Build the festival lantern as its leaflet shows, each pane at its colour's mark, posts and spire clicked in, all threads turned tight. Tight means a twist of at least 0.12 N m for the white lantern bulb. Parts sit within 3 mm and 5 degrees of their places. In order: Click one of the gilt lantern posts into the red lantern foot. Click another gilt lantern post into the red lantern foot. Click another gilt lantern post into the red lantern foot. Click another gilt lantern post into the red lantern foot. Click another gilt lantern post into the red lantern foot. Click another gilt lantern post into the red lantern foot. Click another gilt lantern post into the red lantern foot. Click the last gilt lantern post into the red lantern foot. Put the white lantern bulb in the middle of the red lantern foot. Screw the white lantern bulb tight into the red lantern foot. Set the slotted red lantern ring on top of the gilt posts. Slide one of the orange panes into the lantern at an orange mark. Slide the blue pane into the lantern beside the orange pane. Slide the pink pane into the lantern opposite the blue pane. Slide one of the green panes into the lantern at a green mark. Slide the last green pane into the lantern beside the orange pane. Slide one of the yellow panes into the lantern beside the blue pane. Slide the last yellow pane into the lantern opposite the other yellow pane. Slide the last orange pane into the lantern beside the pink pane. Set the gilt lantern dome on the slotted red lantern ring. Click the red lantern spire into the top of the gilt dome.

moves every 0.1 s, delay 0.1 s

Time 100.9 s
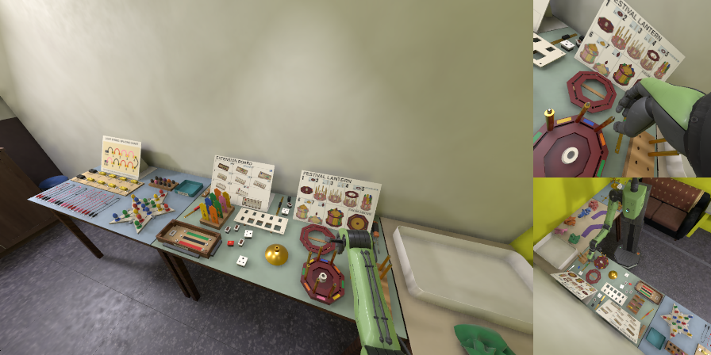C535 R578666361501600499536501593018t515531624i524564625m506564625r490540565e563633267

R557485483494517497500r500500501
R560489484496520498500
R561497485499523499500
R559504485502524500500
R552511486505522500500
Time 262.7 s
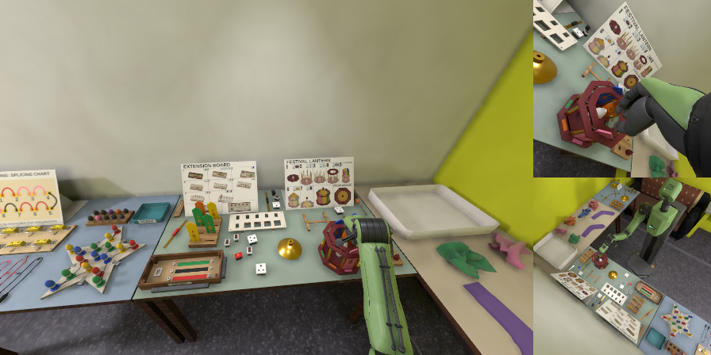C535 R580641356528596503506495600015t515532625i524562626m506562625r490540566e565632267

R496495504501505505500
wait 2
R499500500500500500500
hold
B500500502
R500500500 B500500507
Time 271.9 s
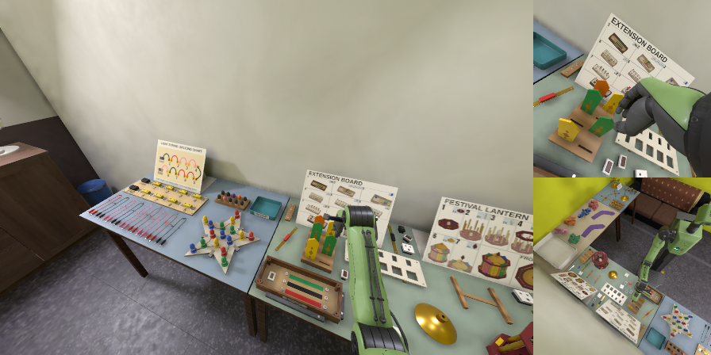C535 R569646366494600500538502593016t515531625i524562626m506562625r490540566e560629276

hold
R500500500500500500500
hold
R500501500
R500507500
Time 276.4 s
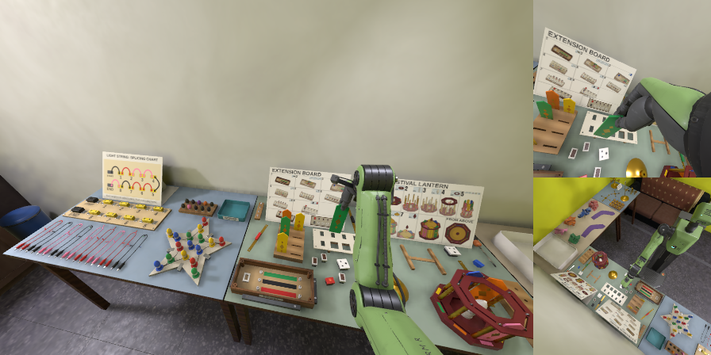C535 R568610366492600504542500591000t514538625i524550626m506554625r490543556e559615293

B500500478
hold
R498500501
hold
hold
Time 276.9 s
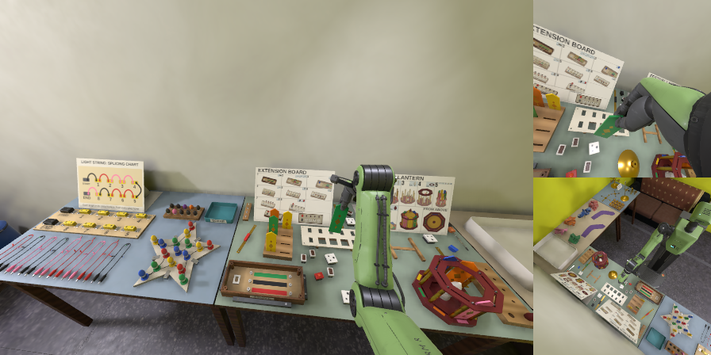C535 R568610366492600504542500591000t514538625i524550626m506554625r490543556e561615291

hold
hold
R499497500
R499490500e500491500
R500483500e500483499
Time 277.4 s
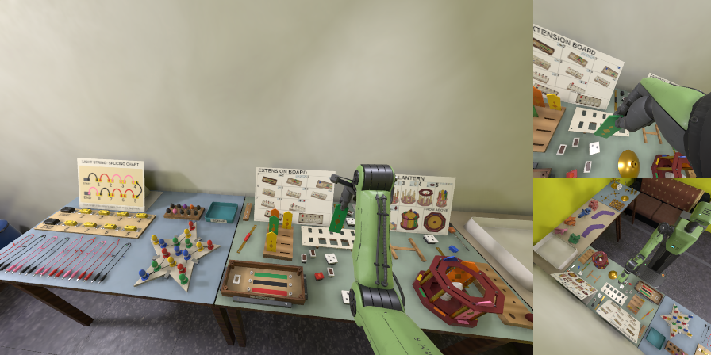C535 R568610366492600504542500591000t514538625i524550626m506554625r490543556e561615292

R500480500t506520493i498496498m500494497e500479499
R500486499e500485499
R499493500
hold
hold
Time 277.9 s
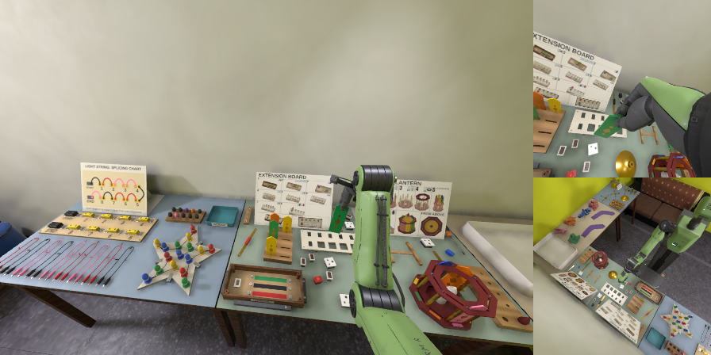C535 R568610366492600504542500591000t515539625i523551626m507554625r490543556e561615291

hold
hold
R511504497499505501500
R524509495497511501500
R541516490495519502500
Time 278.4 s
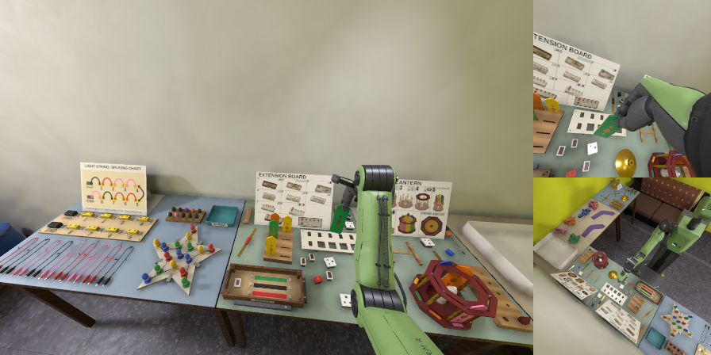C535 R571611365491600503546501589000t515539625i523551626m507554625r490543556e562615291

R553519486494524503500
R560519482495528502500
R563516479496529501500
R563513476496530500500
R563511473497530500500
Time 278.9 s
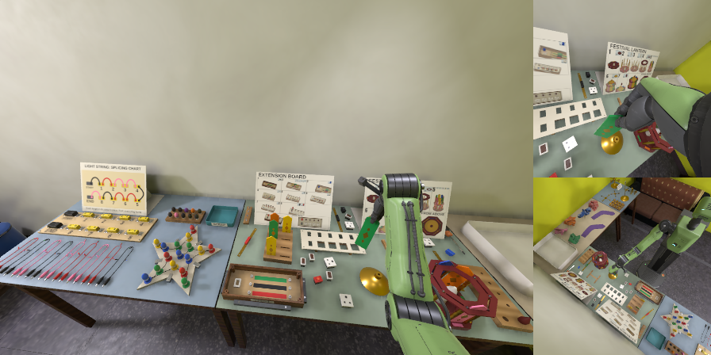C535 R598620357488599499580510559000t515539625i523551626m507554625r490543556e578615285

R562508471498530498500
R562505469499529497500
R561501466500529496500
R559498464500529495500
R556496463501528495500
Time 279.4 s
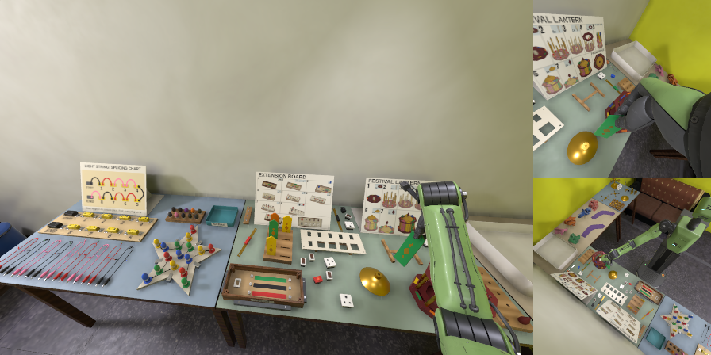C535 R630623343492600503599508511000t515539625i523551626m507554625r490543556e595610276

R553495464502527494500
R543500468502522494500
R531507475501516495500
R516514485500509497500
R506515494
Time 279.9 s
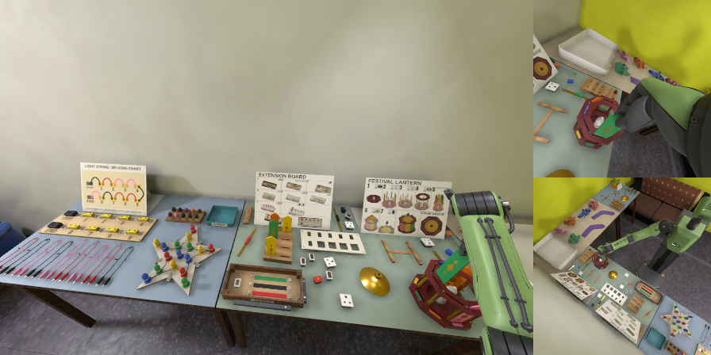C535 R652624328502600507596500472000t515539625i523551626m507554625r490543556e606604266

R500511498
R499504500
R499500500500500500500
hold
hold
Rt506520492i500496498
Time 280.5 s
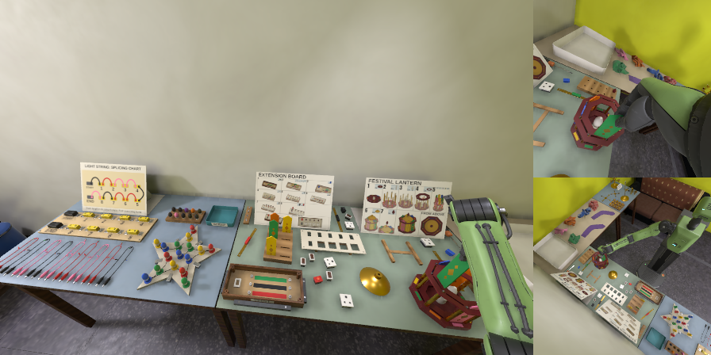C535 R653628327503600507596499471000t515539625i523551626m507554625r490543556e606605265

hold
R498502502501498499500
R496504503502497498500
R496505503501497498500
R499505501
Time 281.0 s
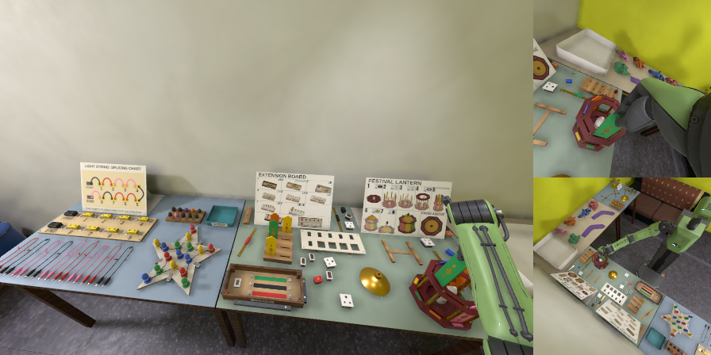C535 R652629328504600508596498474000t515539625i524551626m507554625r490543556e606606264

R500506500
R501508499
R500510499500502501500
R500510499501503501500
R500510500
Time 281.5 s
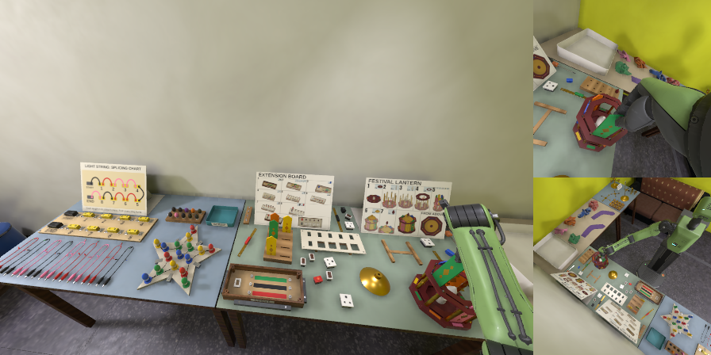C535 R652631328504600509596498473000t515539625i524551626m507554625r490543556e606608263

hold
hold
R501504501
R500499501499499500500
R500495502499498500500
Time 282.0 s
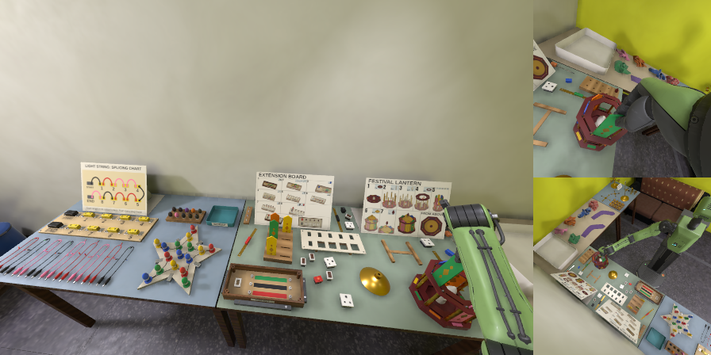C535 R652631328504599509596498472000t515539625i524551626m507554625r490543556e606608263

R499492501499498500500
R499492500
hold
hold
hold
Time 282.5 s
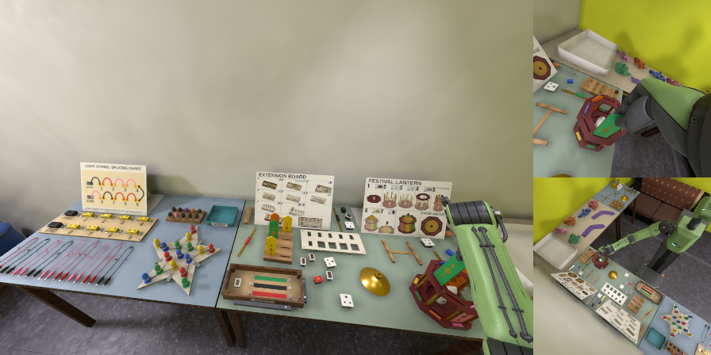C535 R652629328504600508597498474000t515539625i524551626m507555625r490543556e606607263

R500501500499499501500
R500501500498498501500
R500501499
R500503499
R500506499
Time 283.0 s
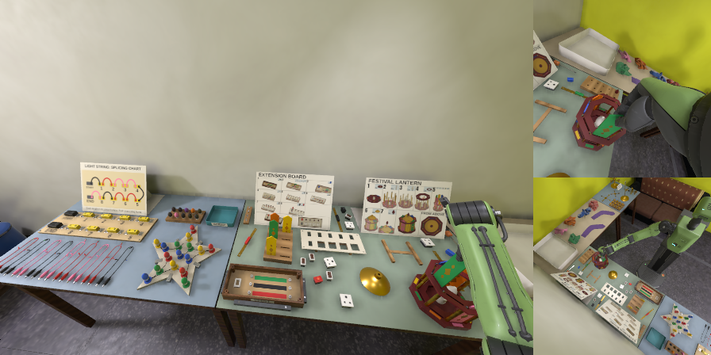C535 R652629328503600506597498476000t515539625i524551626m507555625r490543556e606607264

R500509499500500500500
R500510499
R500509500500501500500
R500506500
R500502500
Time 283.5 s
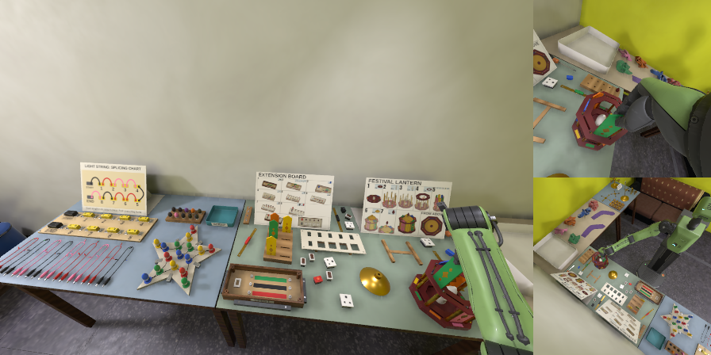C535 R652634328503600507597498475000t515539625i524552626m507555625r490543556e605608263

R500500500500500500500
hold
hold
R499504500e500504500
R499511500e500511500
R500520500e500519500
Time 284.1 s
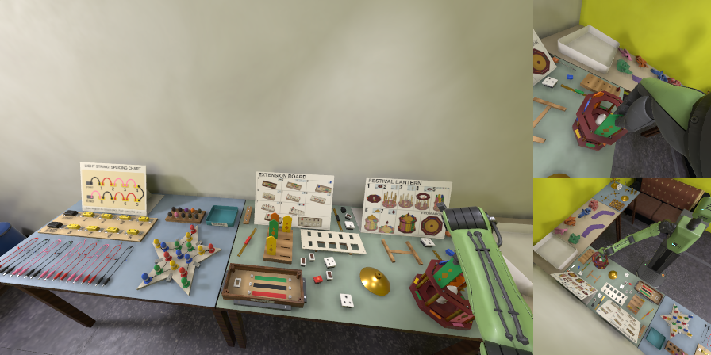C535 R652635328503600507597499475000t515539625i524552626m507555625r490543556e605608263

R500526500e500523499
R500527500e499524499
R500524500e500523499
R500522500e500522500
R500521500e500522500
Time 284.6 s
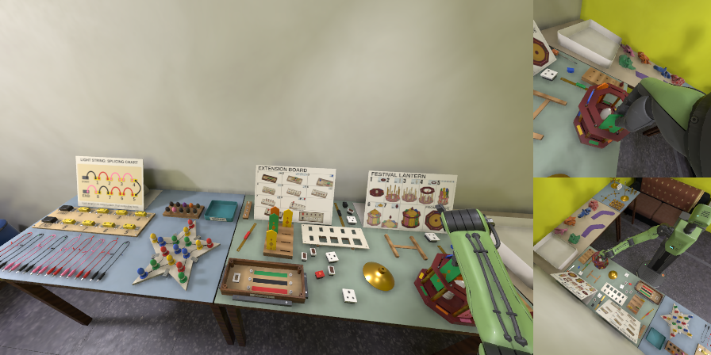C535 R652636328503600507597499475000t515539625i524552626m507555625r490543556e605608262

R500521500e500522500
R500521500e500522500
R500517500e501521501
R499511500e501515501
Re501507501
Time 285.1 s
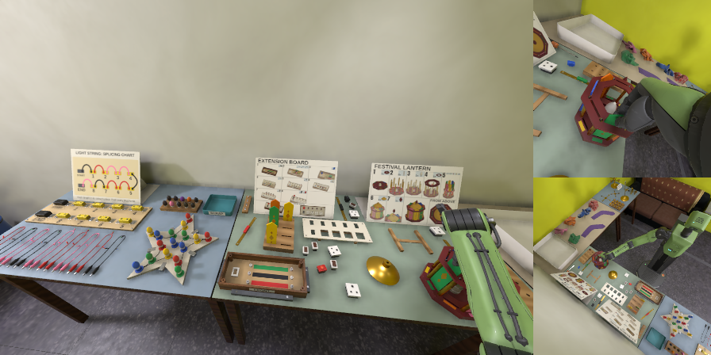C535 R652635328503600507597498475000t515539625i524552626m507555625r490543556e605608262

hold
hold
R500500500
hold
R500502500
R500507500e500507500
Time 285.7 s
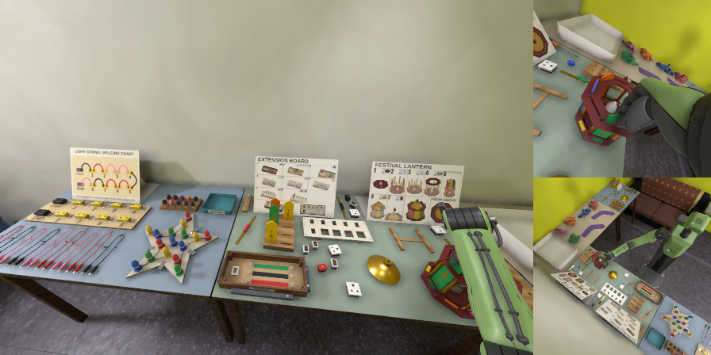C535 R652634328503600506597498475000t515539625i524552626m507555625r490543556e605608263

R499513500e500513500
R500513500e500514500
R500506500
hold
hold
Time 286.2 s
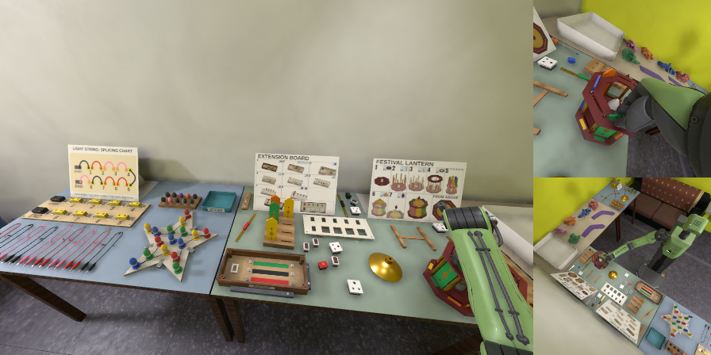C535 R652634328503600507597498475000t515539625i524552626m507555625r490543556e605608263

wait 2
Rt503510497i499498500m499496499
Rt500499500i500501500m500499500
Rt500498500i500501500m500501500
Rt500497500i500502500m500503499
Rt500497500i500504501m500504500
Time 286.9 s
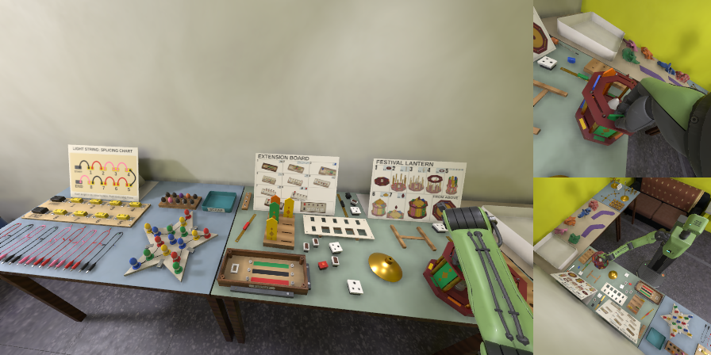C535 R652634328503600506597498475002t515537625i524553626m507555626r490543556e605608263

Rt500494500i500512501m500507500r500499502
Rt500496499i500510500m500504500r500498506
Ri500506499m500501500r500497507
Rt500500499i499499498r500498506
Rt500501500r500499504
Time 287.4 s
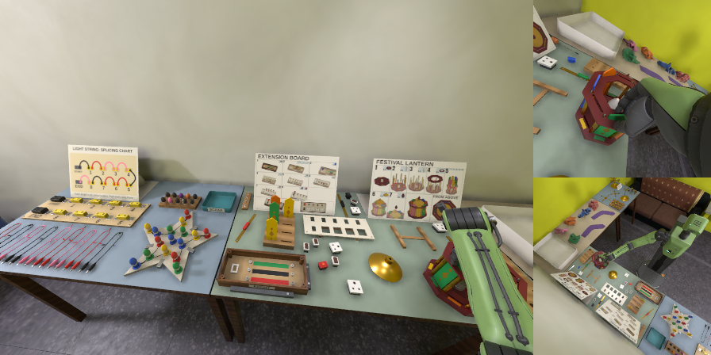C535 R652634328503600506597498475015t515532624i524563627m507562625r490541560e605608262

R500494500t500500501m500501500
R500485501r500500502
R497473504500498500500t500499500i500501500
R491465509500495502500
R479467519499488503500
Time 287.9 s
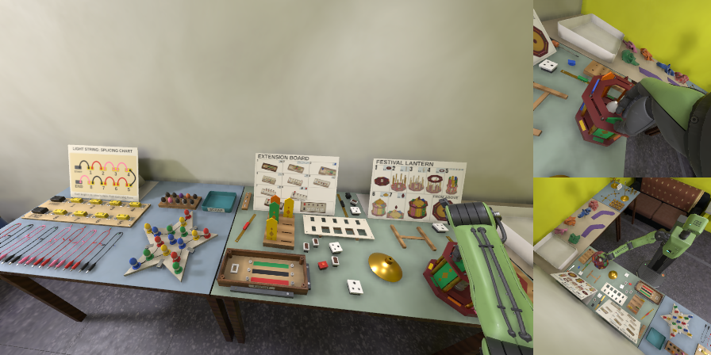C535 R652629328503600506597499476015t515532625i523562625m507562625r490540566e606607264

R466479530498480505500
R457494537498475506500
R453505539498473506500
R455509536499475504500
R459508531500478503500
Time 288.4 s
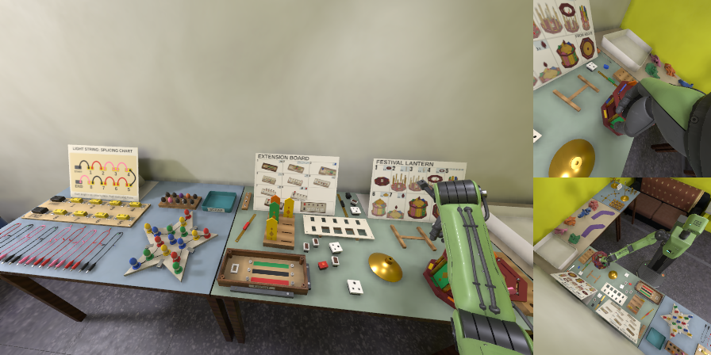C535 R635621342493600503599506510016t515532624i523562625m507562625r490540566e599606275

R467504523500483502500
R476501517500488501500
R486500510501493501500
R493500505
hold
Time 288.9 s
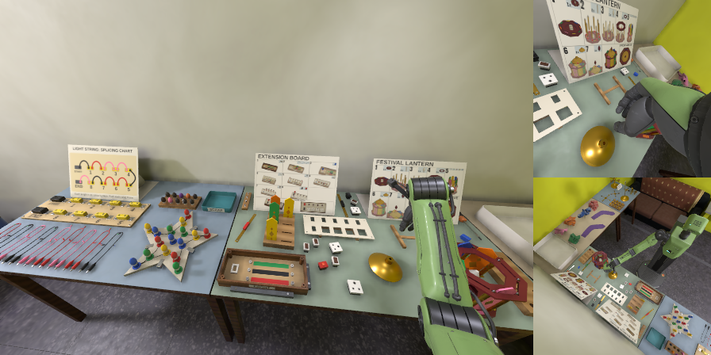C535 R620623353490599500593509536016t515532624i523562625m507562625r490540566e590610280

hold
R500500500500500500500
B500500504
B500500515
B500500531
R498499501 B500500547
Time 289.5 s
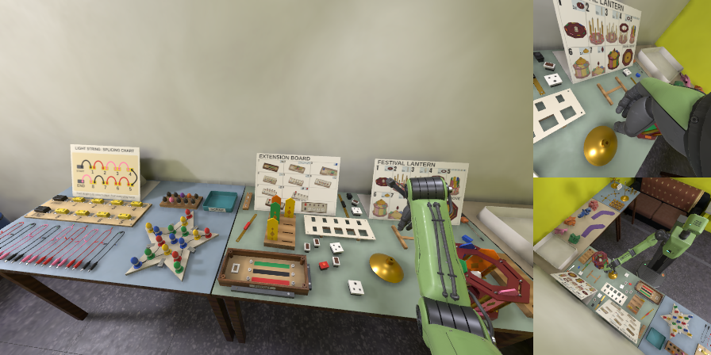C535 R619623353490599500592510537016t515532624i523562625m507562625r490540566e589610281

R498499502 B500500560
B500500569
R499500500 B500500574
R499500500 B500500574
B500500568
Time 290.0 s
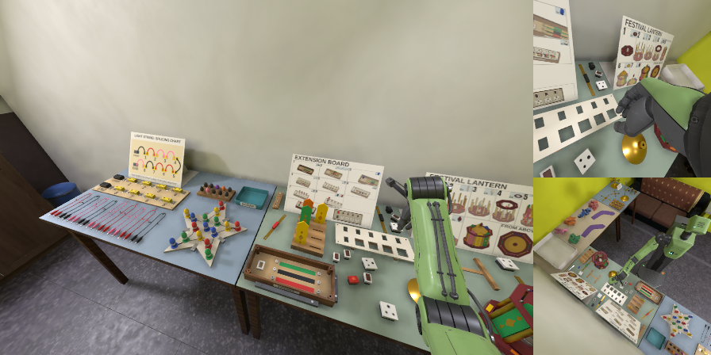C535 R619623354489599500592510537016t515532624i523562625m507562625r490540566e590610281

R500500500 B500500559
R500500499500500500500 B500500546
R501500499 B500500531
B500500514
R502499499
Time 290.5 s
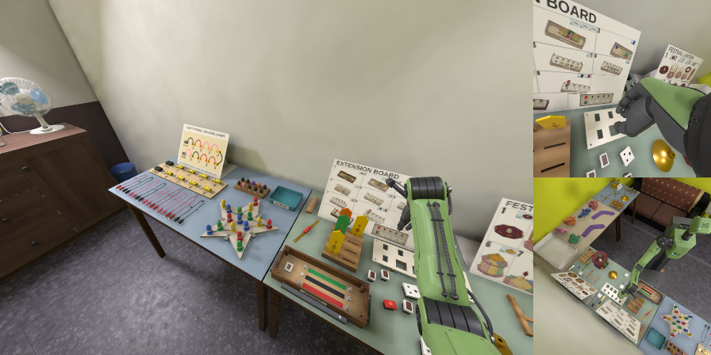C535 R619623353489599500592510537016t515532624i523562625m507562625r490540566e590610281

R501499499500500500500
hold
hold
hold
R491500506500495500500
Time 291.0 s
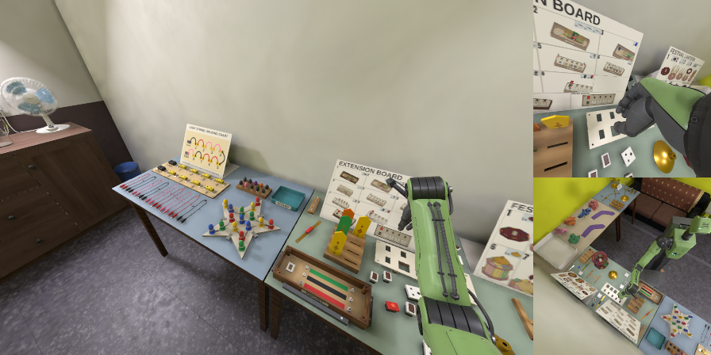C535 R619623353490599500592510537016t515532624i523562625m507562625r490540566e590610281

R481499513501489500500
R466496522502482500500
R454492528502477499500
R446493530502473499500
R444496530503473499500
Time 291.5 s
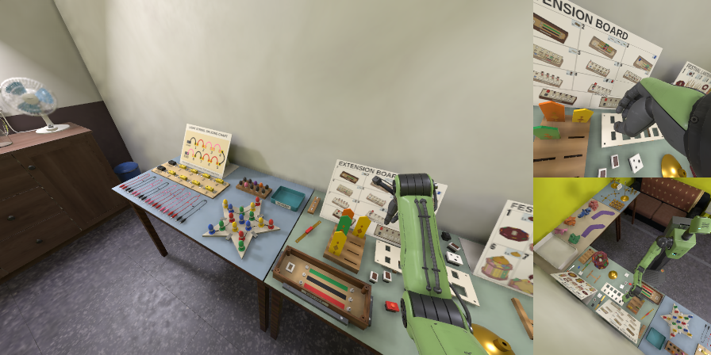C535 R607621361490599499581508557016t515532624i523562625m507562625r490540566e583611285

R450504526503477499500
R458511522503482499500
R469514515503488500500
R479511510502493500500
R489506505501497500500
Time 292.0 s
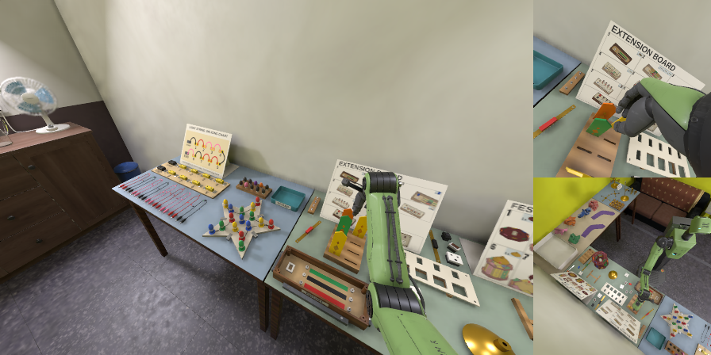C535 R584624373492600501555504583016t515532624i523562625m507562625r490540566e569614290

hold
R499500500500500500500
hold
R499501500
R500507500
R500514500501501500500i500501500
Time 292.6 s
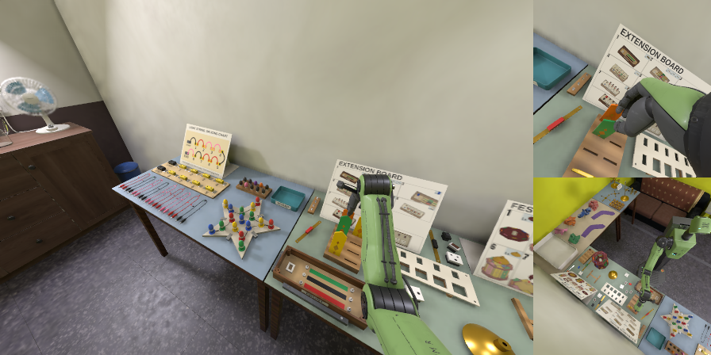C535 R581626374492600501552503585016t515532624i523562625m507562625r490540566e567615290

R500518499t501505499i500499500m499498499r500500499
R500519499t500501500i500498500m499499500r500501500
R500516500500500500500t500504499m500498499
R500513500t500501500i500498500m500498500r500500501
R500507500t500503500i500496500m500496500
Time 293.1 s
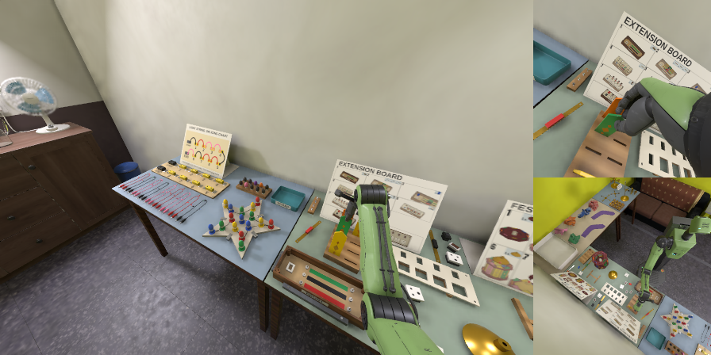C535 R581634374491600502553503585011t515535624i523561625m506560625r490541566e566618287

R500504500t500502501i500496500
Rt500502501i500495500m500496501
R499500500t500503500i500495500m500496500
Rt500505500i500495500m500495500
Rt500503500i500495500m500495500
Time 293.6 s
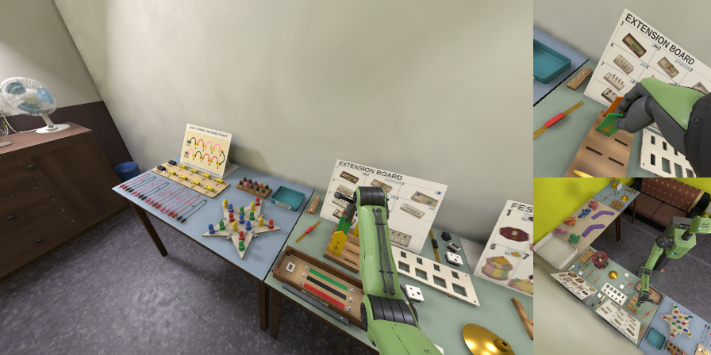C535 R581636374491600502553503585003t515537625i524555626m506555625r490540567e566619286

Rt500506498i499498499m500498499r500500499
Rt501512495i499496498m500496497r500500497
Rt502517493i498495497m499494496
Rr500500497
Ri498492497m499492497r500500497
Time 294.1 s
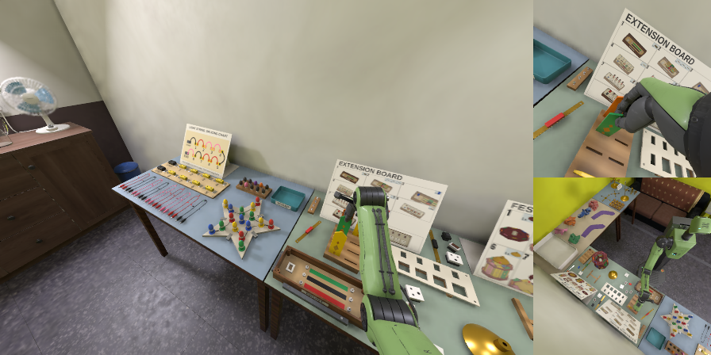C535 R581636374491600502553503585000t515539624i523554625m506554625r490540564e566619286

R499500500m500492496r500500497
Rr500500497
hold
Rr500501497
hold
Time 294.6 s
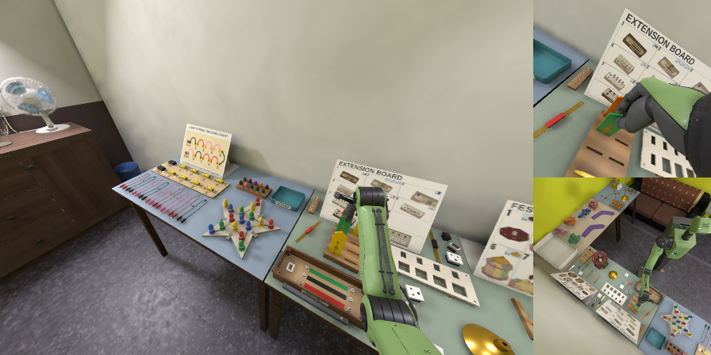C535 R581636374491600502553503585000t515539624i523553625m507553625r490540560e566619286

R500495500
R500488501r500501498
R500478500
R499471498501500499500
R498461498502499499500
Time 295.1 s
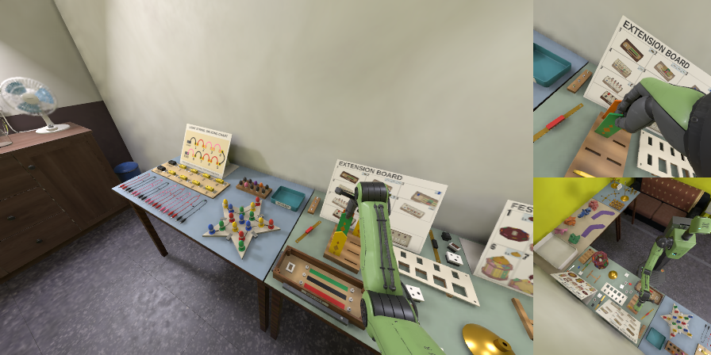C535 R581630374491600502553503585000t515539624i523553625m507553625r490542556e566618287

R498451498
R499443499501500499500
R500442499
R500446499500499500500
R500453500
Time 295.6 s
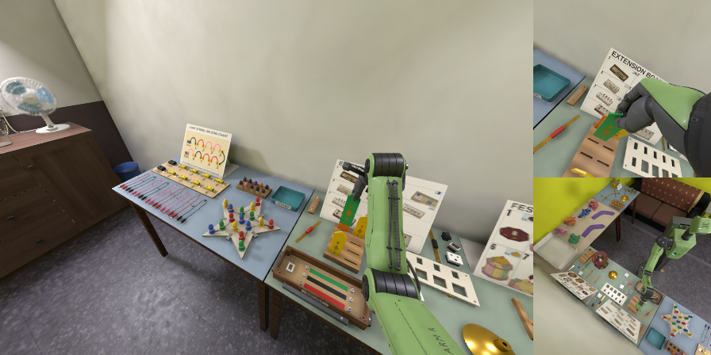C535 R581604373492600505552500585000t515539624i523553625m507553625r490542556e568608296

R500463500
R500474500
R500485500
R500494500
hold
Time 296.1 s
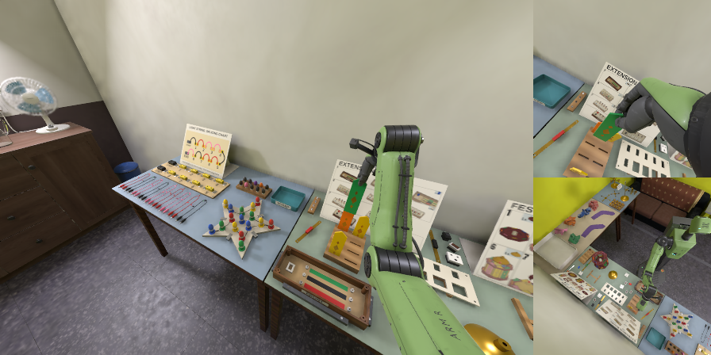C535 R581589373492600505552500586000t515539624i523553625m507553625r490542556e569597303

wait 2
B500500492
B500500479
B500500461
R501500498 B500500447
B500500435
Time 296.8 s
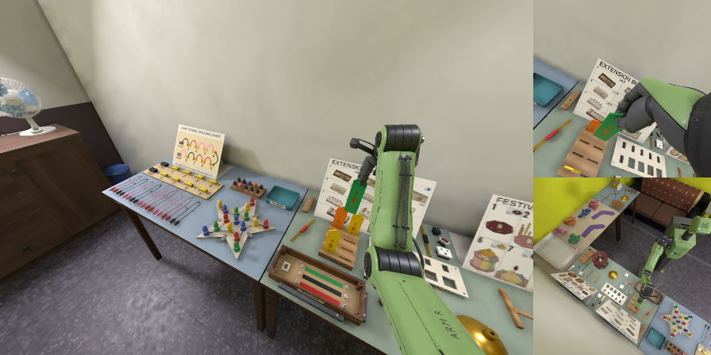C535 R581589373492600505552500586000t515539624i523553625m507553625r490542556e569597302

R501499499 B500500429
B500500425
B500500425
B500500429
B500500437
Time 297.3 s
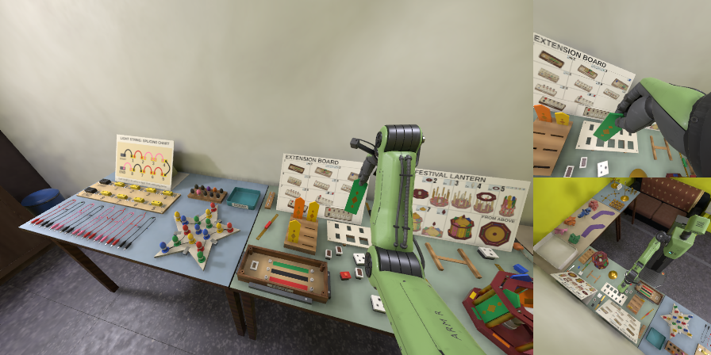C535 R581589373492600505552500586000t515539624i523553625m507553625r490542556e571597300

B500500449
B500500462
R499500501 B500500478
R499500501
R498500501
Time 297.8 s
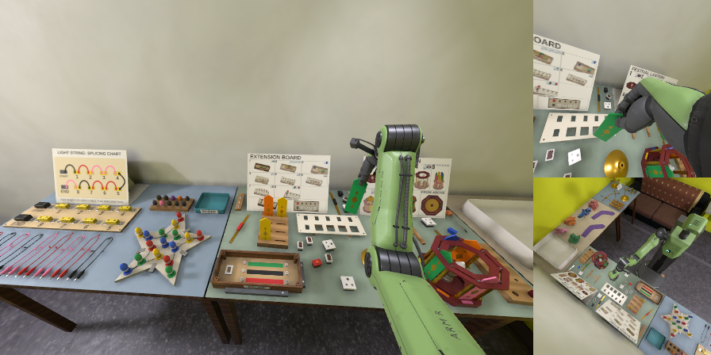C535 R581589373492600505552500586000t515539624i523553625m507553625r490542556e569597303

hold
hold
hold
hold
R510500499498504501500
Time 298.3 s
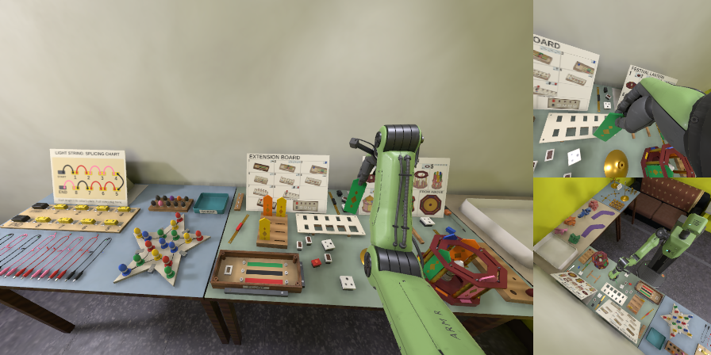C535 R581589373492600505551500586000t515539624i523553625m507553625r490542556e569597303

R523500499497509502500
R540499497496514503500
R553499494495517502500
R560497489495517501500
R561497486496515500500
